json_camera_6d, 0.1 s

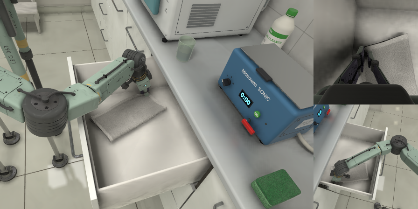R -53 -58 998, 13 42 90, 45 78 -43, 8. Camera 1380, 14 -65 -75
{"arm": {"position": [-0.053, -0.058, 0.998], "rotation": [0.885, -0.457, 0.089, 0.448, 0.783, -0.431], "gripper": 0.008}}

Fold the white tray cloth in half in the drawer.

{"arm": {"position": [-0.054, -0.059, 1.001], "rotation": [0.881, -0.463, 0.093, 0.456, 0.781, -0.427], "gripper": 0.024}}
